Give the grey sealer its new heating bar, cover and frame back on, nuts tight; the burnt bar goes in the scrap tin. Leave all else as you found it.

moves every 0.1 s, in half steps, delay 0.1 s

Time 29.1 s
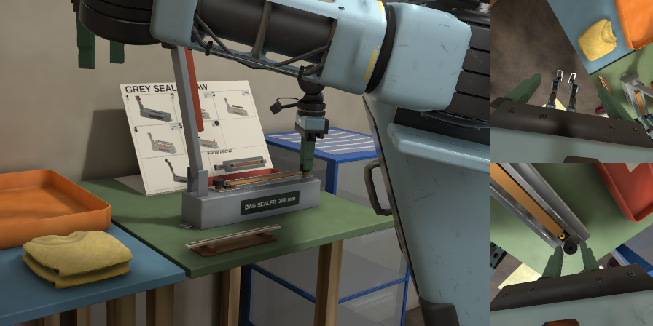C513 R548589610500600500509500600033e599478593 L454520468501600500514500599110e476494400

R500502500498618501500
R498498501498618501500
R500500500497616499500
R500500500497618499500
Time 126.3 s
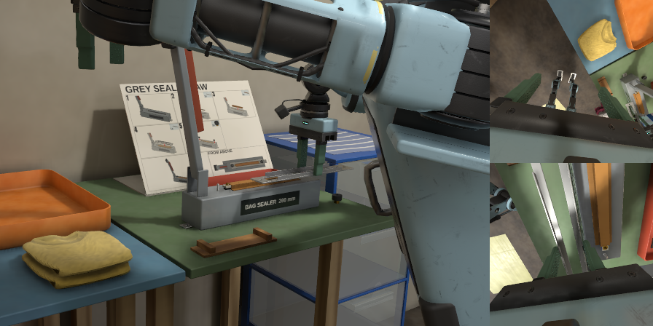C513 R543587589501600500440501580044e619541584 L454521468501600500514500599110e476494400

R458500510
R480500506
hold
hold
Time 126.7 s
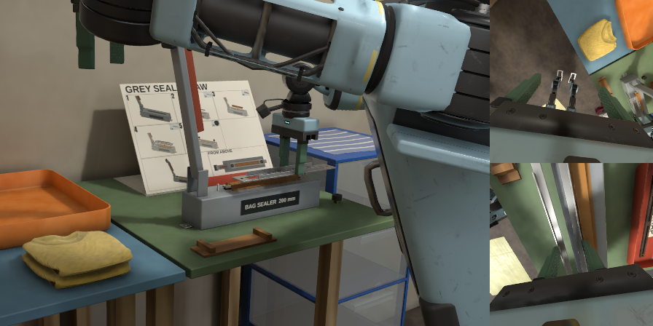C513 R537587590500600500440500580044e614539588 L454521468501600500514500599110e476494400

hold
R485500501
R469500505
R461500507
R458500506
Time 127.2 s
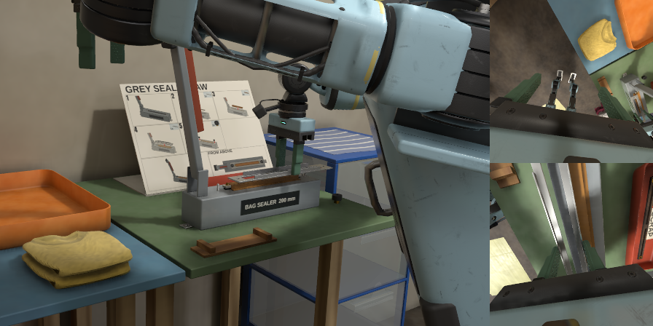C513 R533588591500600500440500580044e608537591 L454521468501600500514500599110e476494400

R462502506
R467502506
R479504504
R489506501
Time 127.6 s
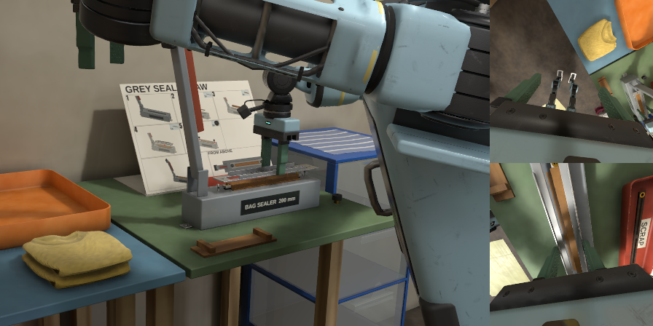C513 R525588592500600500440500580044e602533595 L454521468501600500514500599110e476494400

R497510499
R500510500
R500512500
R500514500
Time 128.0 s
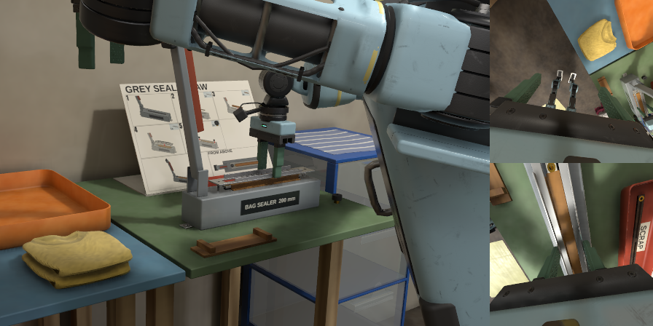C513 R524591592500600500440500580044e601533595 L454521468501600500514500599110e476494400

R500514500
R500512500
R502506499
hold
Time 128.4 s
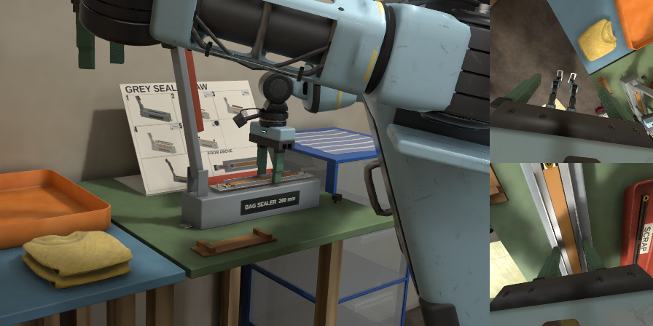C513 R524594592500600500440500580044e601533595 L454521468501600500514500599110e476494400

hold
R500500500500500500512
hold
hold
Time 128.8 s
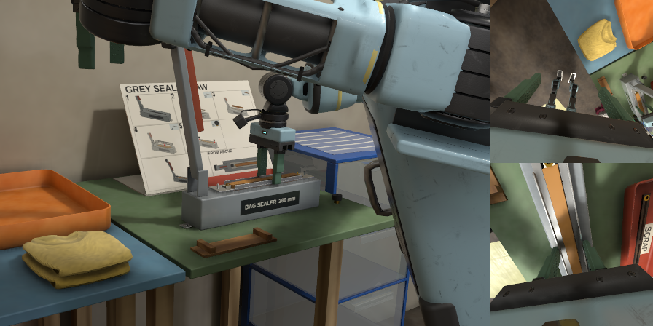C513 R524594592500600500440500580056e601533595 L454521468501600500514500599110e476494400

hold
R500492500
R500476500
R511464503500498500500
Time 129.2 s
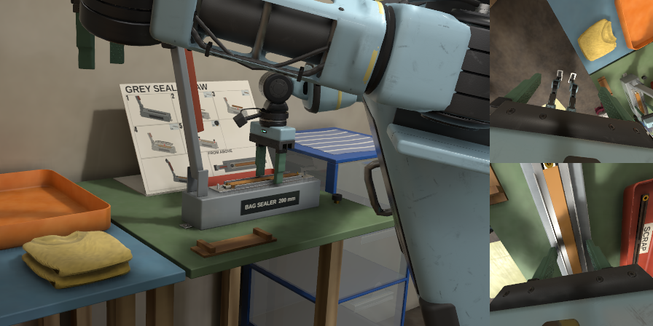C513 R524592592500600500440500580056e601533595 L454521468501600500514500599110e476494400

R531456513500496500500
R556462526500492500486
R577480537500490500500
R589494542502490499500e570522453
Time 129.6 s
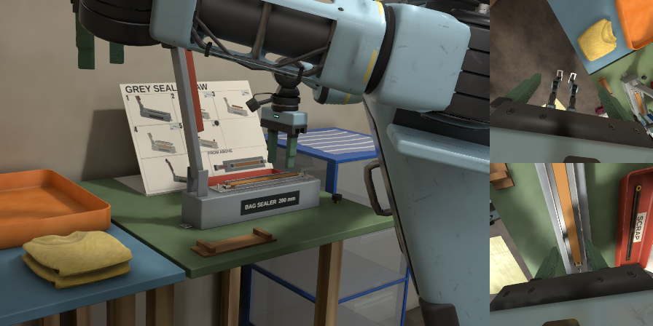C513 R535584597499600500436500577042e612539589 L454521468501600500514500599110e476494400

R592498545502490499500e568512452
R593500547502488499500
R592500545502488499500
R589510542501490497500
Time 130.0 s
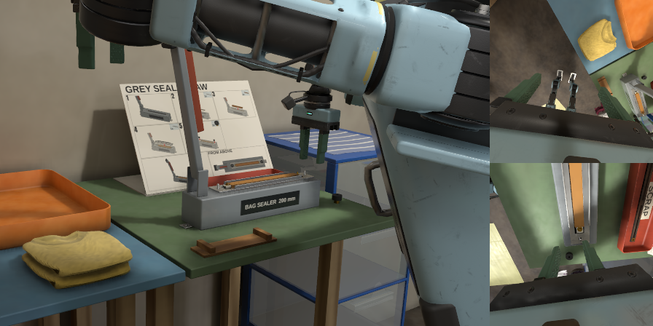C513 R556584607499600500430500571042e626541578 L454521468501600500514500599110e476494400

R583526541502490499500
R564546533502492499500
R534568519
R510572506500498500500
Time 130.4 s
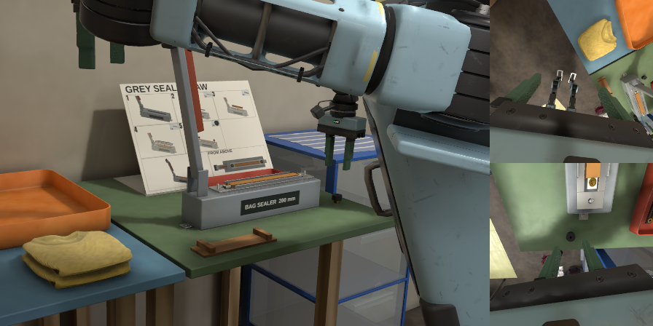C513 R569594614500600500426500567042e633543571 L454521468501600500514500599110e476494400

R501554502
R500530500
R500512500
hold
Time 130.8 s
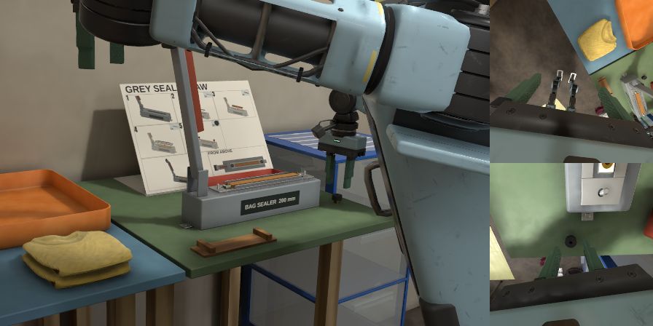C513 R570602614500600500425500566042e633545570 L454521468501600500514500599110e476494400

hold
R499510498500502500500
R499522498500504500500
R502526499500504500500
R502524499500504500500
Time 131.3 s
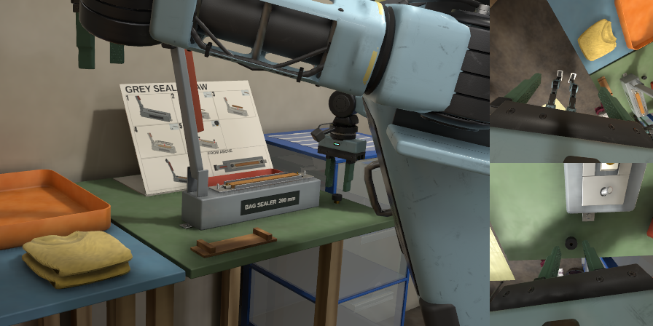C513 R570605614500600500426500568042e632546569 L454521468501600500514500599110e476494400

R500520500
R500518500
R500512500
hold
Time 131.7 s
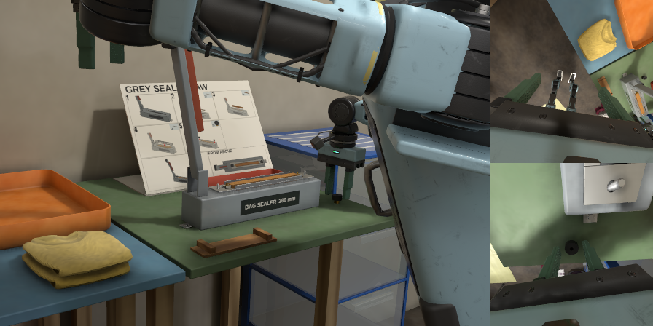C513 R570609614500600500427500569042e632547569 L454521468501600500514500599110e476494400

hold
R500498500500500500476
hold
hold
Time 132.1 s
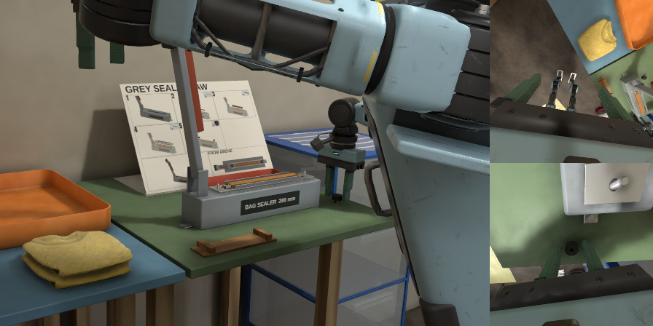C513 R570609614500600500427500569026e632547569 L454521468501600500514500599110e476494400

hold
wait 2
R499486498500494500500
R499468498500486500500
R500446500502468499500
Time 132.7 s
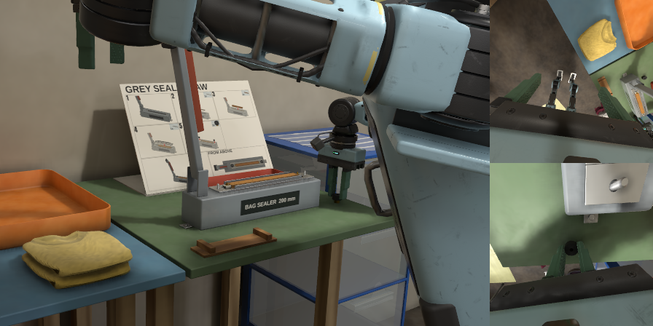C513 R570607614500600500425500566023e632546569 L454521468501600500514500599110e476494400

R500428500502448499500
R497416499500434500500
R494416496499426498500
R480432492501422497500
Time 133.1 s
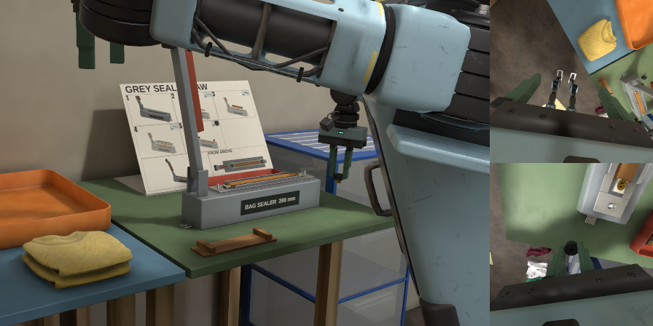C513 R569591614500600500405500531023e634537573 L454521468501600500514500599110e476494400

R463454490500422500500
R449476488500422500500
R441490485500422500500
R438498484500426500500
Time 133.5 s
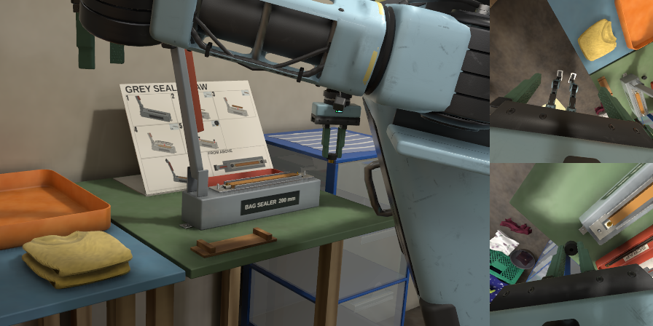C513 R561582611500600500404500472023e629532580 L454521468501600500514500599110e476494400

R443502484500432500500
R455502487501448502500
R471500492501468502500
R487500496500484500500
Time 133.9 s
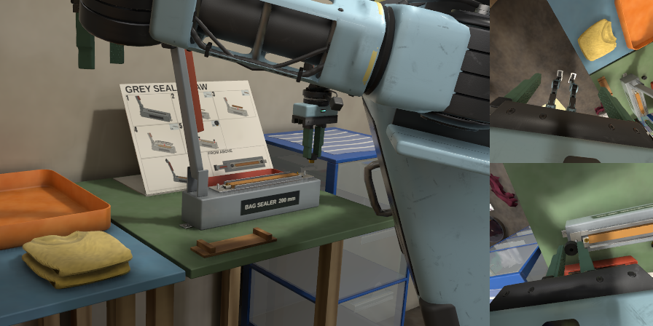C513 R550582608500600500426500433023e623529585 L454521468501600500514500599110e476494400

hold
hold
hold
R496512506
R492522511
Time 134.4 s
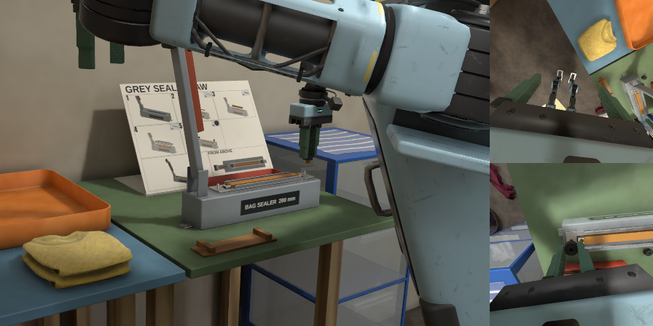C513 R549582608500600500429500430023e622529586 L454521468501600500514500599110e476494400

R493520508
R497514504
R498512501
R500512500
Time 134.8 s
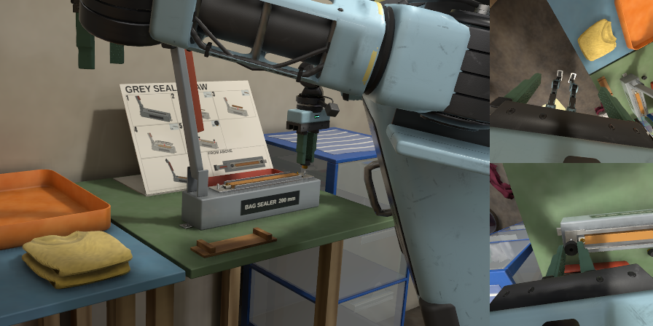C513 R547587610500600500429500430023e621529587 L454521468501600500514500599110e476494400

R500512500
R500512500
R500510500
hold
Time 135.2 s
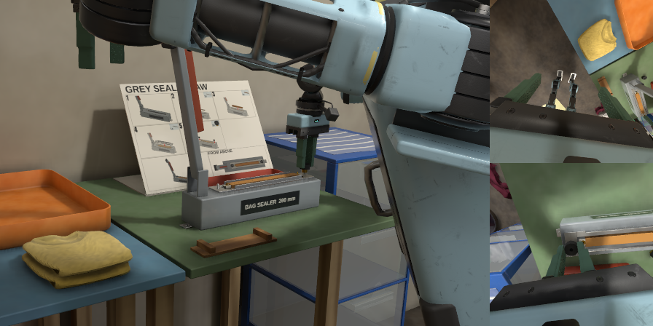C513 R548589609500600500429500430024e621530587 L454521468501600500514500599110e476494400

hold
R499500503500550500500e504502498
R499500503500598500500
R499500503500616500500
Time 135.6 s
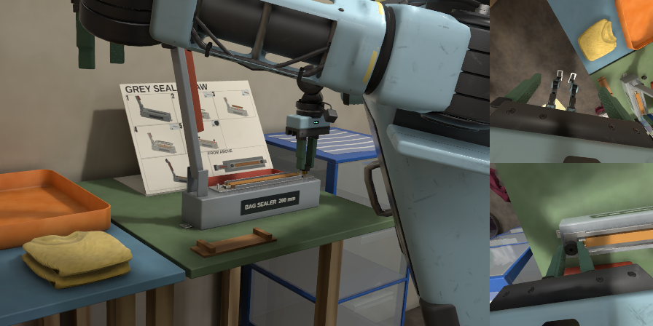C513 R548589609500600500413500450023e621531586 L454520468501600500514500599110e476494400

R499500503498616501500
R499500503498618501500
R499500503498618501500e497520495
R499500503498618501500
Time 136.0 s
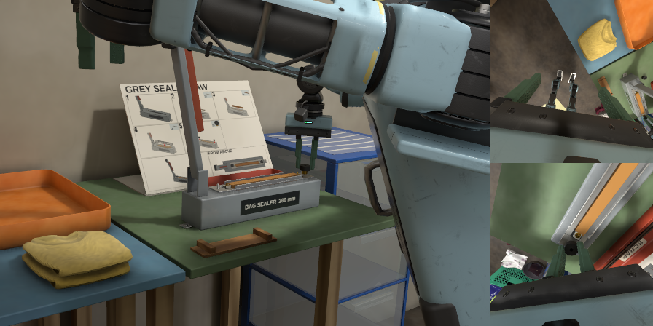C513 R548589609501600500406501534023e620535585 L454521468501600500514500599110e476494400

R499500503498618501500
R499500503498618501500
R499500503499618503500
R499500503498618501500e494526492
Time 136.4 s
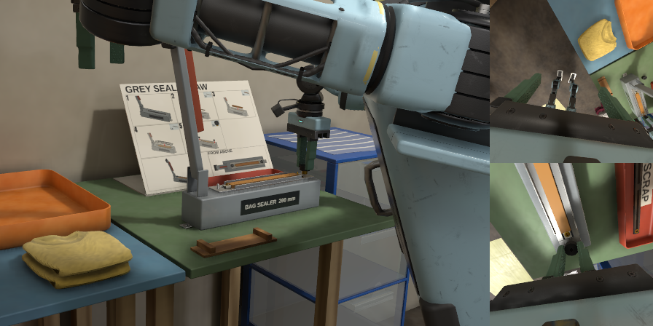C513 R548590609500600500467500594023e620541583 L454521468501600500514500599110e476494400

R500500504498618501500
R500500504498618501500
R500500504498618501500
R500500504499618503500
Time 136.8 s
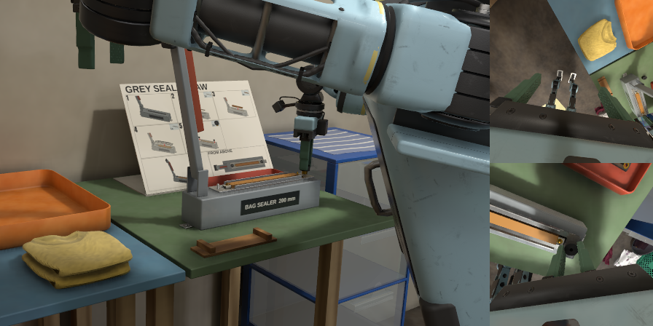C513 R547590609501600500552499585023e618547581 L454521468501600500514500599110e476494400

R500500504499618503500
R500500504499618503500e486534487
R501500506499618503500
R503498505499618503500
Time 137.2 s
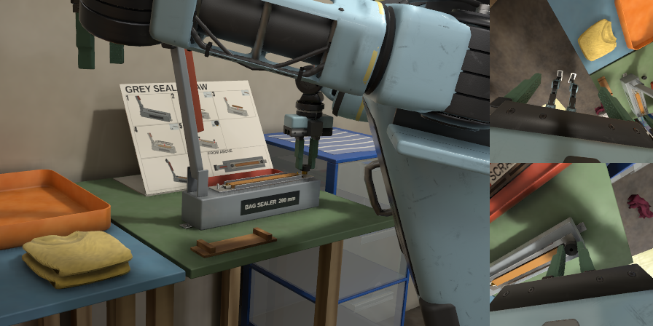C513 R547590609501600500599499514023e614555578 L454521468501600500514500599110e476494400

R503498505499618503500
R503498505499618503500
R503498505501618502500e482526487
R503498505500620500500e495506496
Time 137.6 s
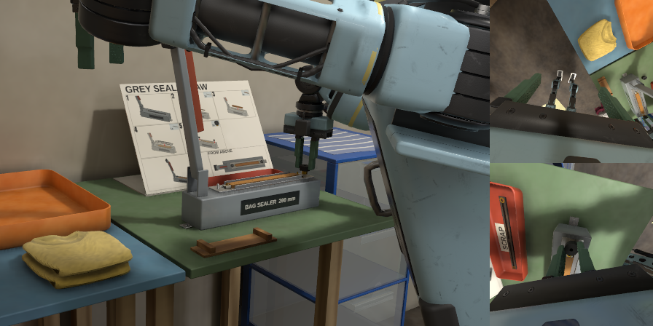C513 R547590609500600499574500433023e610563574 L454521468501600500514500599110e476494400

R504500507500612500500e500500500
R504498507500568500500e501500502
R503498505500524500500e501500502
hold
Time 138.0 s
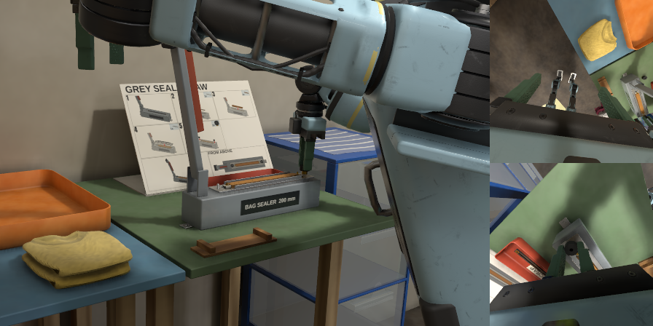C513 R547590609500600500520500402023e610564574 L454521468501600500514500599110e476494400

hold
R501500502500500500500
hold
hold
hold
R500500500
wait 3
R500500500500492500510
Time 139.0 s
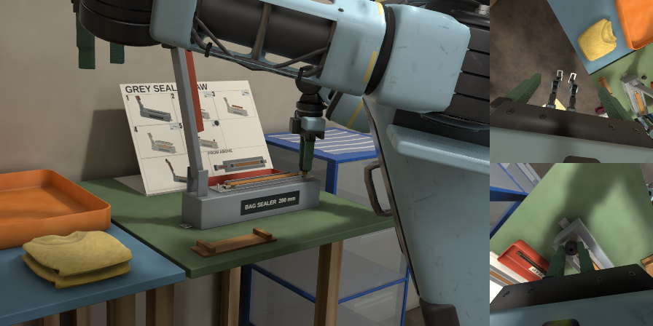C513 R547590609500600500519500402023e610564574 L454521468501600500514500599110e476494400

R502500504502452499500
R503500505502408499500
R502498504502386499500
R500498500502382499500e525454519
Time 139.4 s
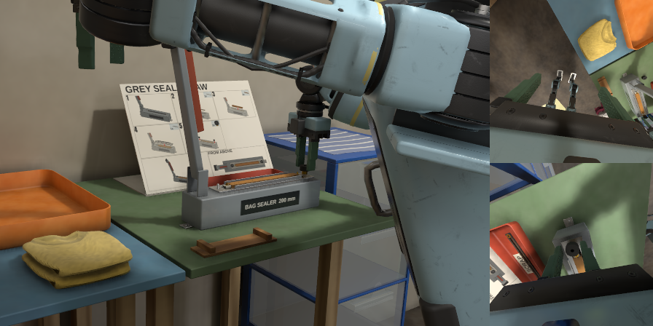C513 R548590610500600500570500428033e613557577 L454521468501600500514500599110e476494400

R499500498502384499500
R500500500502384499500
R500500500500384500500
R500500500500384500500
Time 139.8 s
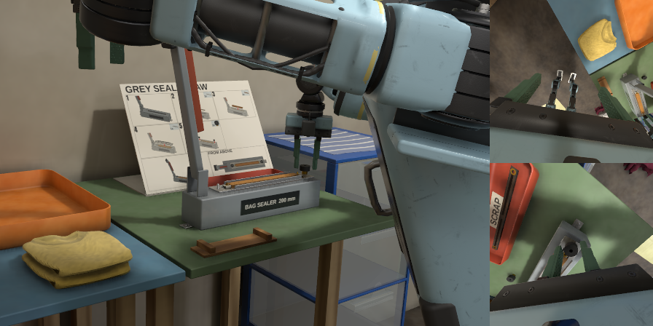C513 R548590610500600500600500508033e617549581 L454521468501600500514500599110e476494400

R500500500502384499500e514462513
R499500498503382501500
R499500498502384499500
R500500500502384499500
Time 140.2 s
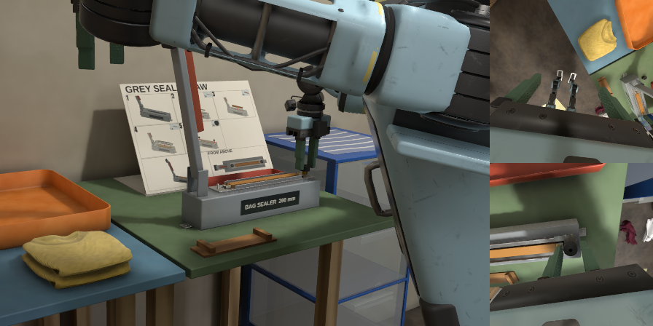C513 R548590609500600501557499582033e620542583 L454521468501600500514500599110e476494400

R500500500502384499500
R500500500502382499500
R500500500502382499500e505470509
R500500500500384500500
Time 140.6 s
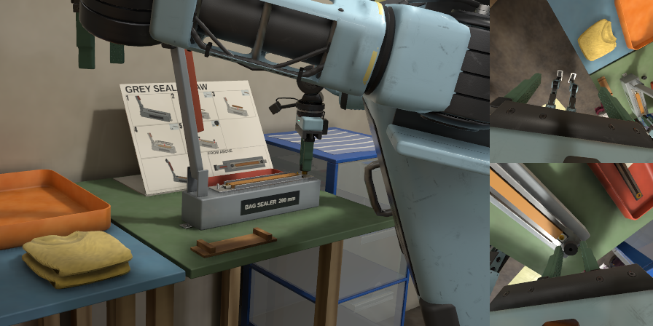C513 R548590610500600501472500596033e620536585 L454521468501600500514500599110e476494400

R500500500502384499500
R500500500503382501500
R500500500502384499500
R502500499502384499500e503478505
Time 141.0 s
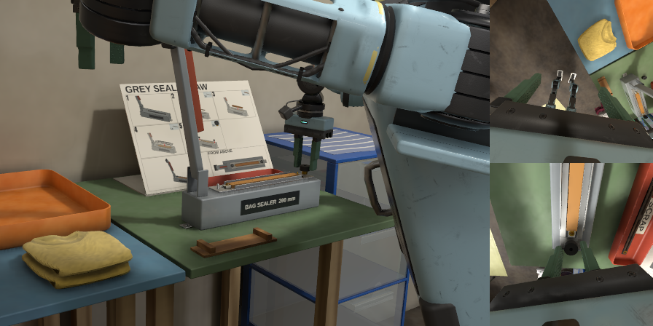C513 R548590610500600500408500539033e621532586 L454521468501600500514500599110e476494400

R502500499502384499500
R499500498503384501500
R499500498500382500500
R500500500500390500485e498484505
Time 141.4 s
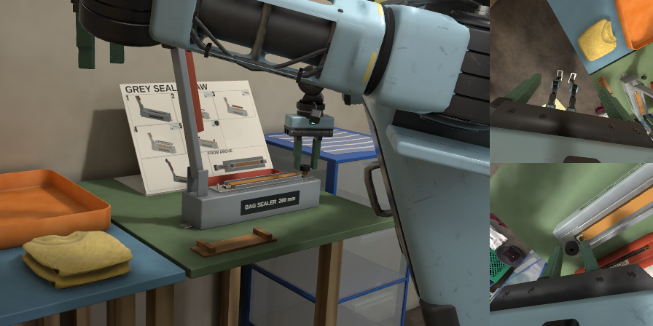C513 R548590609500600500411500454033e621528587 L454520468501600500514500599110e476494400

R501500502502428499500
R501500502503476501500e500512496
R501500502500534500500
R501500502498580501500
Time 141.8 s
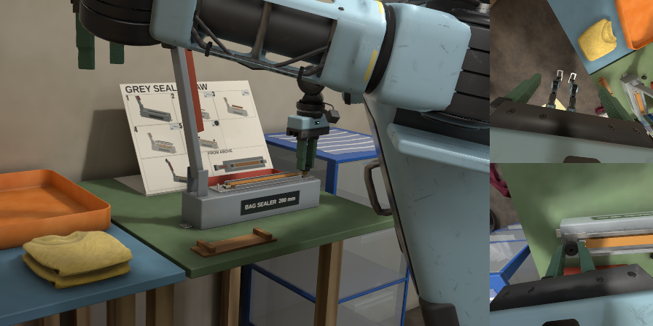C513 R548590609500600500423500436025e621529587 L454521468501600500514500599110e476494400

R501500502498606501500
R501500502498616501500
R501500502498618501500
R502500504498620501500
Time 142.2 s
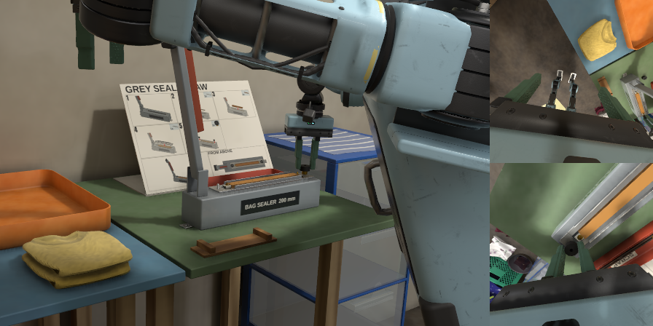C513 R548590609500600500401500513025e621534585 L454521468501600500514500599110e476494400

R504500503498618501500e500512496
R504498503497612499500
R504498503499612498500
R504498503499616498500
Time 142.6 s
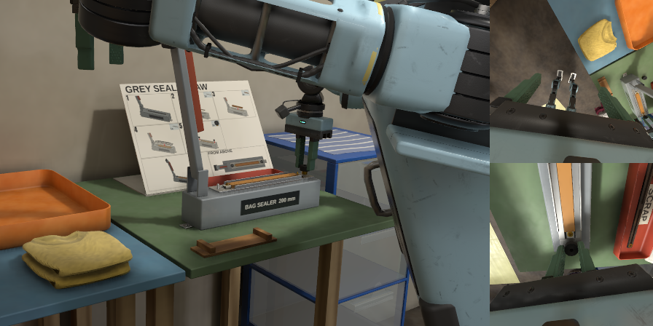C513 R547590609500600500445500583025e620537584 L454521468501600500514500599110e476494400

R504498503497618499500
R504498503498620501500
R504498503498620501500
R504498503497620499500e495526491
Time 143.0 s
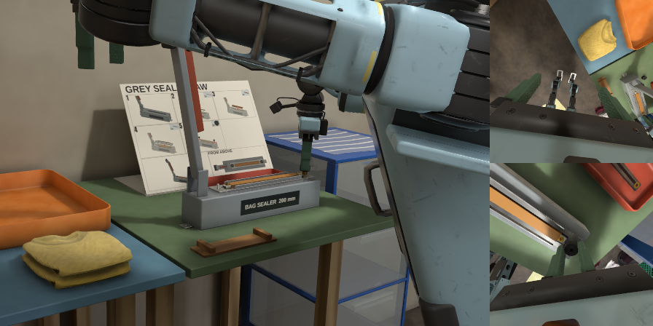C513 R547590609500600501529500596025e619544582 L454521468501600500514500599110e476494400

R504498503497620499500
R504498503498620501500
R504498503498620501500
R505498504498620501500
